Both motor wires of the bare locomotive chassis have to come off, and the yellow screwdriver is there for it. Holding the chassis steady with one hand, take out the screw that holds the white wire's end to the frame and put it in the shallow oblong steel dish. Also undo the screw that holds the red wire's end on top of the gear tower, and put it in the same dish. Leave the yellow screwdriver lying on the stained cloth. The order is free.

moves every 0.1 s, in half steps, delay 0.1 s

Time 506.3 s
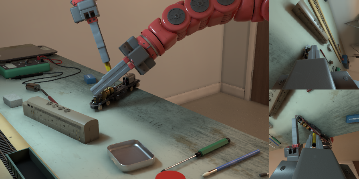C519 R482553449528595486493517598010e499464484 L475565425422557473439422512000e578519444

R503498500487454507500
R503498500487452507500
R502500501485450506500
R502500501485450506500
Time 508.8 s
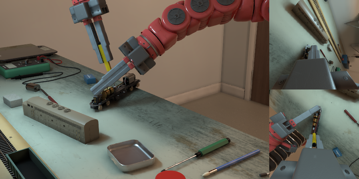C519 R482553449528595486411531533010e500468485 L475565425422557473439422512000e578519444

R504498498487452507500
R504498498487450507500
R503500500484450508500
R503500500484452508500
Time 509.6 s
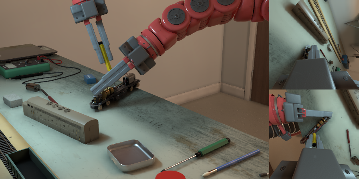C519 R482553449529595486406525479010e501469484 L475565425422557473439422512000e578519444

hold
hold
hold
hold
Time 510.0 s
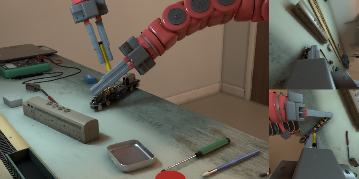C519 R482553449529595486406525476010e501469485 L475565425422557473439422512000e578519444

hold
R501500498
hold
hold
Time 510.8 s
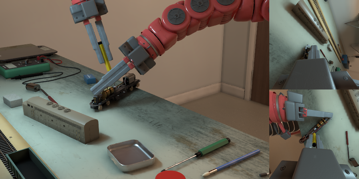C519 R482553449529595486406525476010e500469484 L475565425422557473439422512000e578519444

hold
R503500500495484503500
R503500500491470505500
R503500500487458507500
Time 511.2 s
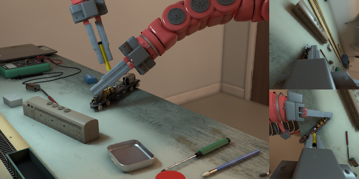C519 R482553449529595486407524474010e500469485 L475565425422557473439422512000e578519444

R503500500487454507500
R503500500485452509500
R504500498485450509500
R504500498485450509500
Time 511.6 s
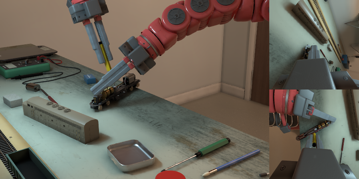C519 R482553449529595486415518451010e501469485 L475565425422557473439422512000e578519444

R504500498485450509500
R502500497487450507500
R502500497487452507500
R502500497487452507500
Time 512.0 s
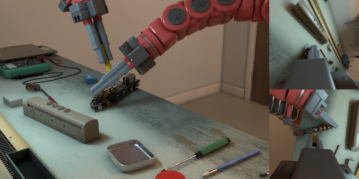C519 R482553449528595486432510428010e501469485 L475565425422557473439422512000e578519444

R504500498485454509500
R503500500488466506500
hold
hold
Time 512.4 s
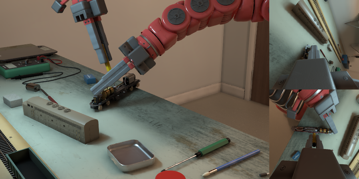C519 R482553448528595486452501412010e501469484 L475565425422557473439422512000e578519444

hold
hold
hold
hold
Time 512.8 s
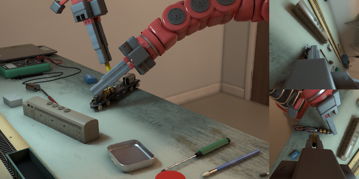C519 R482553448528595485455500411010e501469485 L475565425422557473439422512000e578519444

hold
hold
hold
hold
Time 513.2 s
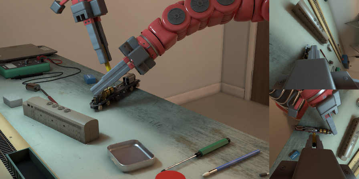C519 R482553448528595485454500411010e501469485 L475565425422557473439422512000e578519444

R503496502
R502492501
R500490503
R499490502
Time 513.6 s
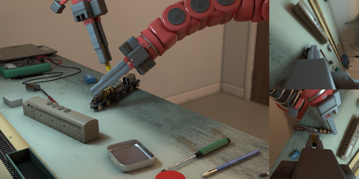C519 R482553449528595486454500411010e501469485 L475565425422557473439422512000e578519444

hold
hold
hold
R501492498
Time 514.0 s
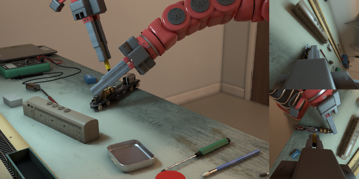C519 R481552449528595486454500411010e501469485 L475565425422557473439422512000e579519444

R500486500
R500482500
R502482501
R502486501
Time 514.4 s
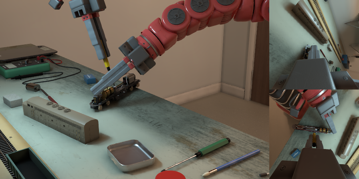C519 R481550449528595486454500411010e501468485 L475565425422557473439422512000e578519444

hold
hold
hold
hold
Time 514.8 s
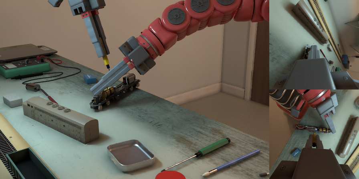C519 R481549449528595486454500411010e500467485 L475565425422557473439422512000e579519444

hold
R504496501
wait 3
R504498498512540494500
R506498499524582489500
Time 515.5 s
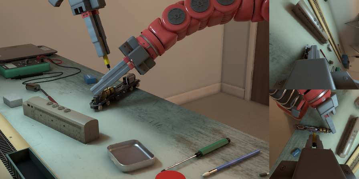C519 R481549449528595486454500411010e501467486 L475565425422557473439422512000e578519444

R506498499534614483500
R503496500538624481500
R501496498539628480500
R503496500539630480500
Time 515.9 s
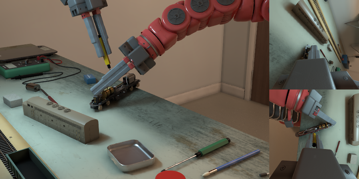C519 R481549449528595486417516447010e501467486 L475565425422557473439422512000e578519444

R504498501539630480500
R506498499539630482500e504510495
R504498498540630481500
R506498499538630481500
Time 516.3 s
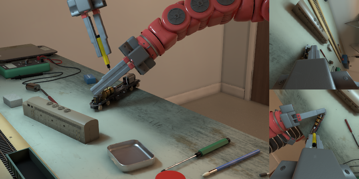C519 R481549449528595486407531520010e501468485 L475565425422557473439422512000e578519444

R501498498538626481500e497494498
R500496500536624483500
R501494498536624483500
R506496499536624483500
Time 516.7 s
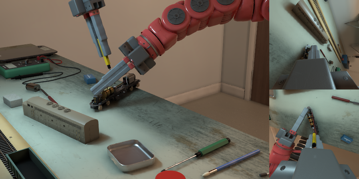C519 R481549449528595486448527581010e501468485 L475565425422557473439422512000e578519444

R504498501527596485500
R503498500517556491500
hold
hold
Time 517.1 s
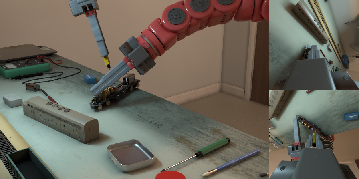C519 R481549449528595486504514599010e501468485 L475565425422557473439422512000e578519444

R503498500500502500500
hold
hold
R503500500
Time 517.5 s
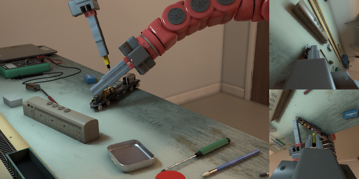C519 R481549449528595486505513599010e501468485 L475565425422557473439422512000e578519444

R504506498
R507510498
R507512498
R506510499
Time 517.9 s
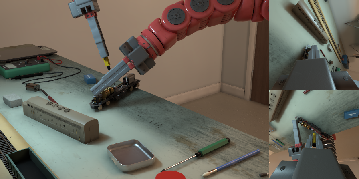C519 R482550449528595486505513599010e501469485 L475565425422557473439422512000e578519444

R506510499
hold
hold
hold
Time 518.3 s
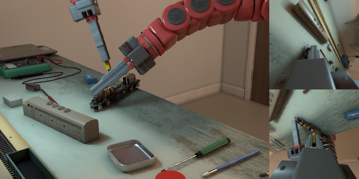C519 R482552449528595486505513599010e501470485 L475565425422557473439422512000e578519444

R502498501
hold
hold
R504498498
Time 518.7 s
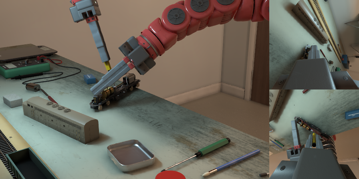C519 R482553449528595486505513599010e501470485 L475565425422557473439422512000e578519444

R506500499
R506500499
hold
hold
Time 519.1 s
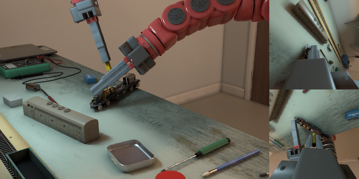C519 R482553449528595486505513599010e502470485 L475565425422557473439422512000e578519444

hold
hold
R502498497499494502500
R502498497496486502500
R502498497495480503500
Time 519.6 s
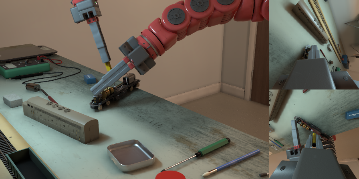C519 R482553448528595486504514599010e502470485 L475565425422557473439422512000e578519444

R502498497495478503500
R504498501495484503500
hold
hold
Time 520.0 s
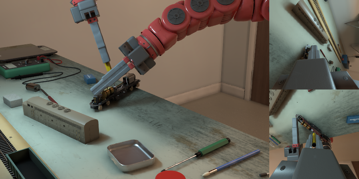C519 R482553448528595486493517598010e501470484 L475565425422557473439422512000e578519444

R503498500
hold
hold
R501498498496484502500
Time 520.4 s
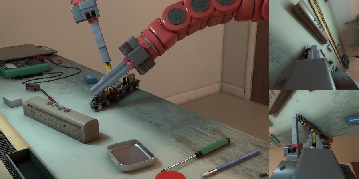C519 R482553448528595486492517598010e502470485 L475565425422557473439422512000e578519444

R503498500491470505500
R503498500487458507500
R503498500487454507500
R503498500487452507500
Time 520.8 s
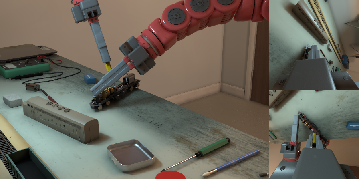C519 R482553448528595486476521595010e502470485 L475565425422557473439422512000e578519444

R502498497487450507500
R502498497487450507500
R503498500484452508500
R503498502484452508500
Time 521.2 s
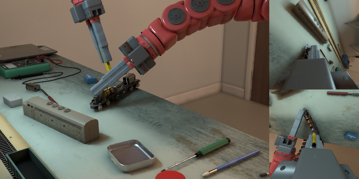C519 R482553448528595486450527582010e501469484 L475565425422557473439422512000e578519444

R503498502484452508500
R503498500487452507500
R503498500487454507500
R502498497491466505500
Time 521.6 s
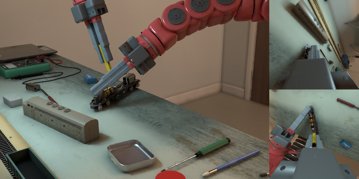C519 R482553449528595486429531563010e501469485 L475565425422557473439422512000e578519444

R503498500
hold
hold
hold
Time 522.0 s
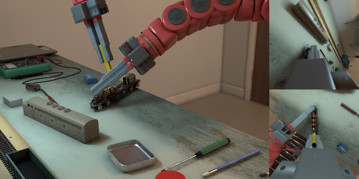C519 R482553449528595486422531553010e501469485 L475565425422557473439422512000e578519444

hold
hold
R503498500496486502500
R503498500491470505500
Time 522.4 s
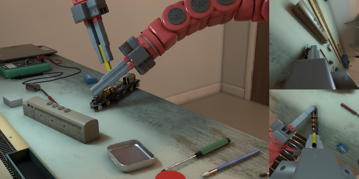C519 R482553449528595486421531553010e501469485 L475565425422557473439422512000e578519444

R501498498488456506500
R501498498487452507500
R501498498487452507500
R503498500485452509500
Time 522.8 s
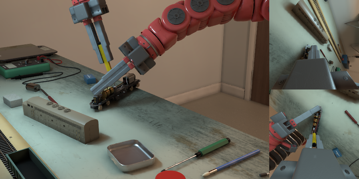C519 R482553448529595486411532532010e501469484 L475565425422557473439422512000e578519444

R504498501485452509500
R504498501485452509500
R503498500487452507500
R503498500487452507500
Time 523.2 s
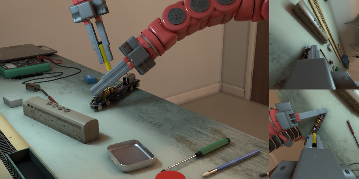C519 R482553449528595486404529504010e501469485 L475565425422557473439422512000e578519444

R504498498487452507500
R504498498487454507500
R503498500489466504500
hold
